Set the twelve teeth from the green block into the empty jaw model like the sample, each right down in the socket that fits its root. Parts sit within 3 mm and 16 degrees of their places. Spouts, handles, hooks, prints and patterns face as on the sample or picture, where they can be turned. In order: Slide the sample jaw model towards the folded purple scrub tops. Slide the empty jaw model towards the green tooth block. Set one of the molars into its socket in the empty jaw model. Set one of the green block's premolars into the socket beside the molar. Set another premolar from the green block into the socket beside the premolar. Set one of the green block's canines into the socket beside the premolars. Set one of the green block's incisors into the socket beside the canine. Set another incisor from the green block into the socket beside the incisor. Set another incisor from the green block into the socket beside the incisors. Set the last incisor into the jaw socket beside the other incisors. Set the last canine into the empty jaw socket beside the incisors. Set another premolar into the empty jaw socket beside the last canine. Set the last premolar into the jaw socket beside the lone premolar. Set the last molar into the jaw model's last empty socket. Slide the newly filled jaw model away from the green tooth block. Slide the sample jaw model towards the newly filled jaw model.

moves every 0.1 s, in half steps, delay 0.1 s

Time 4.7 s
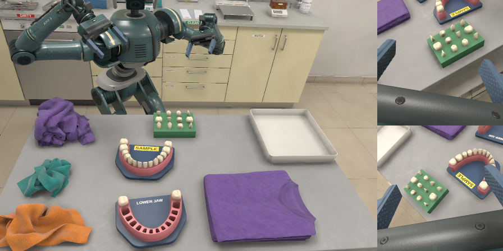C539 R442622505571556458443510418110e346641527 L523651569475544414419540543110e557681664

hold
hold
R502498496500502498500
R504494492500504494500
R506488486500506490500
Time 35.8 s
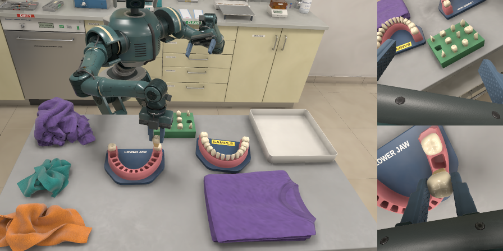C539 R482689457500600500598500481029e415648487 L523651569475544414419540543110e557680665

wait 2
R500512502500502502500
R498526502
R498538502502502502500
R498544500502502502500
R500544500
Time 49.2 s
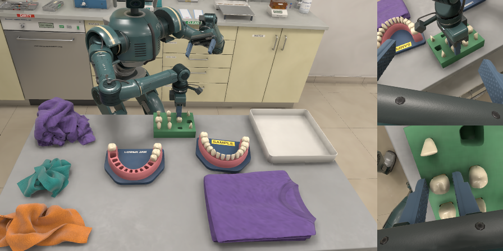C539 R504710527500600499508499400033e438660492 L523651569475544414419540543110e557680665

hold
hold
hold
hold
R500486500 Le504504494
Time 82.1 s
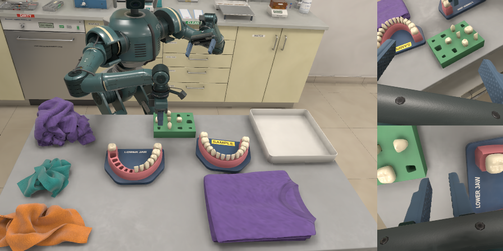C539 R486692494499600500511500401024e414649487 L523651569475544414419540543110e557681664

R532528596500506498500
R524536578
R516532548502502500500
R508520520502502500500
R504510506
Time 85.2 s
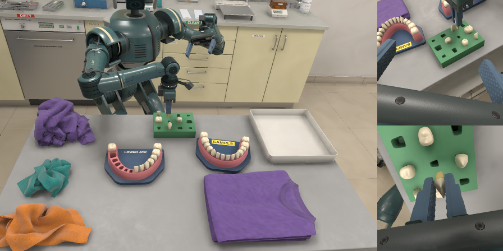C539 R491691509500600499507499400014e420648488 L523651569475544414419540543110e557681664

R464460412502506500500
R462480404500506500500
R462492402498506500500
R462500402498506500500
R462500402500506500500
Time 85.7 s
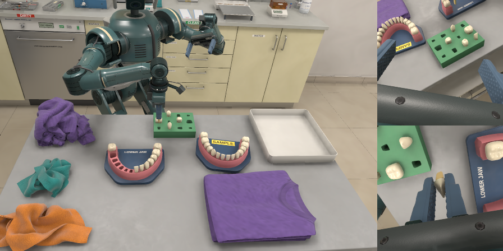C539 R482686487500600500502500400014e410647488 L523651569475544414419540543110e557681664

R462500402500506500500
R464500402498506500500
R462500400498506500500
R462502402500506498500
R462504402500506498500e500492500
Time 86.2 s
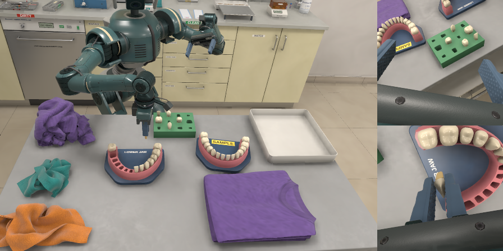C539 R471686461499600500497500400014e404648488 L523651569475544414419540543110e557681664

R464506404498506500500
R468512410498506500500
R472522420498506500500
R480522444
R490516470
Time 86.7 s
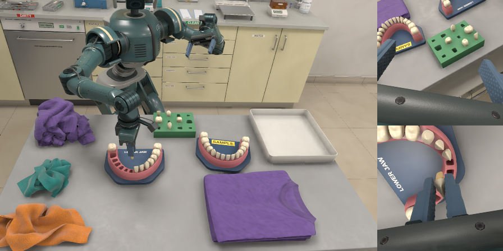C539 R461689438500600501491501400014e406647488 L523651569475544414419540543110e557681664

R498508488
hold
hold
hold
R500510500500500502500
R502522500498500504500
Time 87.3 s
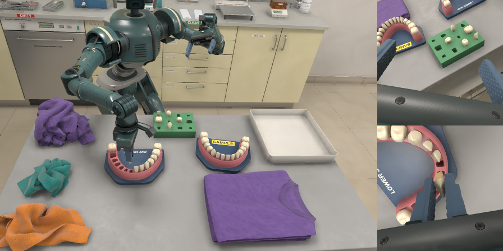C539 R461691435500600500491500400014e408647488 L523651569475544414419540543110e557681664

R502536500
R502542502498498502500
R500540500
R500534500500500500500
R500530500
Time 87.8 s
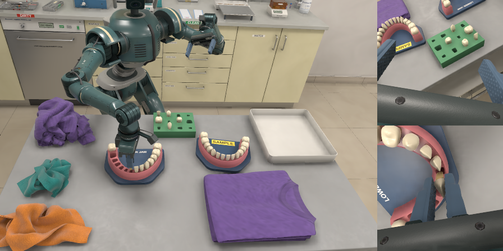C539 R461700435497600498492498400014e408650488 L523651569475544414419540543110e557681664

R500526500
R500520500
R500516500
R500512500
R500508500
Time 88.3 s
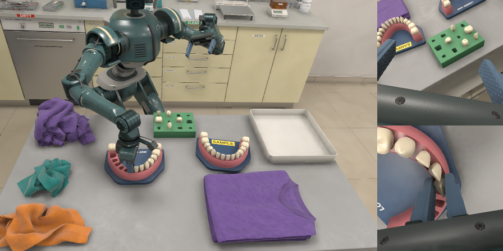C539 R461706435498600499492498400014e407653488 L523651569475544414419540543110e557681664

hold
hold
hold
R500502500500500500510
R500502500500500500507
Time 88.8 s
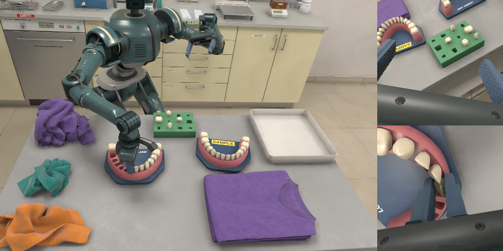C539 R461707435498600498492498400014e407653488 L523651569475544414419540543110e557681664

hold
hold
R500490500
R500474500
R500452500
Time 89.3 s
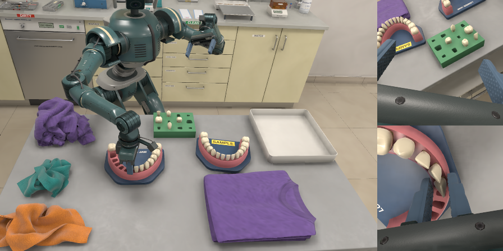C539 R461706435498600499492498400021e407653488 L523651569475544414419540543110e557681664

R500432502
R502432516500500500503
R508446540500498500500
R514470566500496500500
R518486590502494500500
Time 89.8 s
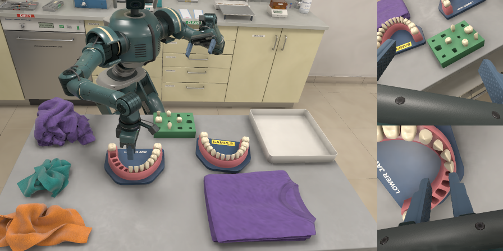C539 R462691441498600498493498400024e406648488 L523651569475544414419540543110e557681664

R520498606502494500500
R522502612502494500500
R522502612502494500500e482498504
R522502610502496500500e492496502
R522502610502496500500e500498500
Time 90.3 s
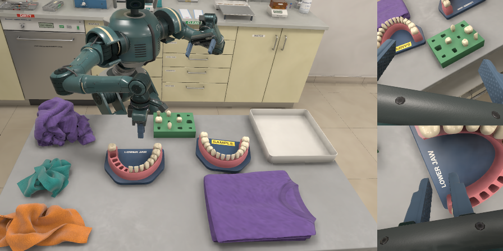C539 R468690469498600498498498400024e398649489 L523651569475544414419540543110e557681664

R522502612502494500500
R524500612502494498500
R524502610502494498500
R522504610504494500500
R522508610504494500500
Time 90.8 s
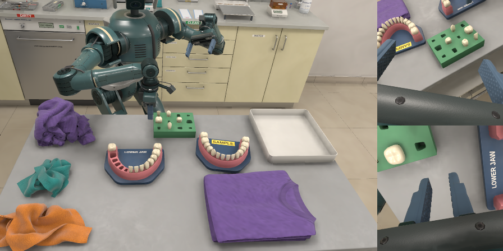C539 R475690501500600499504499400024e403649488 L523651569475544414419540543110e557681664

R522518606502494500500
R520536598e554504498
R516544580502496500500
R510538548
R506528522
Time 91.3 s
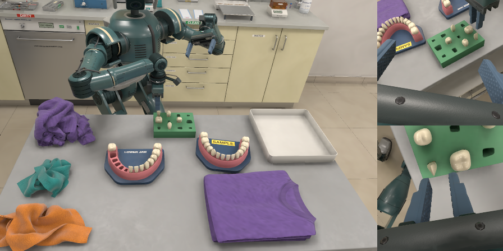C539 R480697523500600500508500400024e414650487 L523651569475544414419540543110e557681664

hold
hold
R500500500
hold
R500506500
R502516500
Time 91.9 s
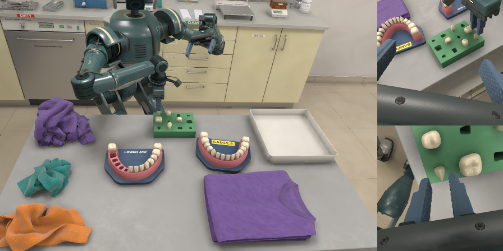C539 R481700525500600500508500400024e416651487 L523651569475544414419540543110e557681664

R502526502
R502532502
R500534502
R500528500
R500520500
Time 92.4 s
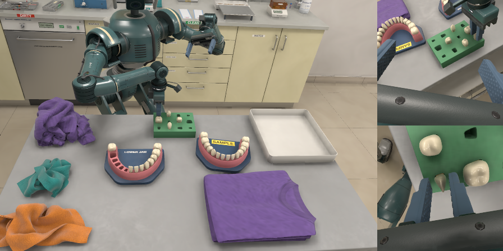C539 R481708525500600500508500400024e416655488 L523651569475544414419540543110e557681664

R500510498
R500504500
hold
hold
R500500500500500500476
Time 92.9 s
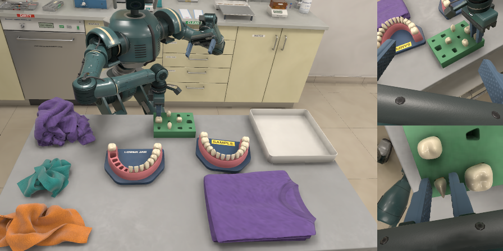C539 R481710525500600500508500400024e416656488 L523651569475544414419540543110e557681664

hold
hold
hold
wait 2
R500488500
R500470500
